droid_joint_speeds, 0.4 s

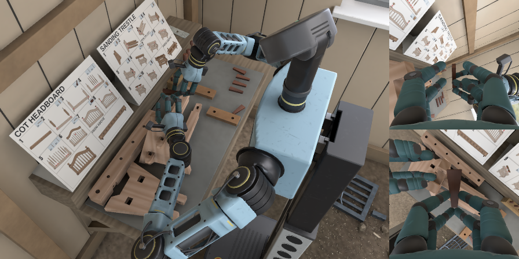R joints 50 42 -40 130 -114 101 -63, 431 -113 340, 32 27 -91, 64 -77 0, 12, tips 19 -13 131, 19 15 131, -19 6 130, -19 -5 130. L joints 50 50 -82 131 144 29 67, 447 -35 359, 64 -77 0, -32 -27 91, 29, tips 19 23 131, 19 -23 131, -19 -23 131, -19 23 131. Torso joints 814. Base. Camera 37 609 1201, 26 -55 -80, -91 -42 0

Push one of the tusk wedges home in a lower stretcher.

[0.00, 0.00, 0.00, 0.00, 0.00, 0.00, 0.00, 1.00, 0.000, 0.000, 0.000, 0.000, 0.000, 0.000, 0.000, 0.000, 0.000, 0.000, 0.000, 0.000, 0.14, -0.30, -0.03, -0.29, 0.17, 0.00, -0.06, 0.74, 0.000, 0.000, 0.000, 0.000, 0.000, 0.000, 0.000, 0.000, 0.000, 0.000, 0.000, 0.000, 0.000, 0.000, 0.000, 0.000]
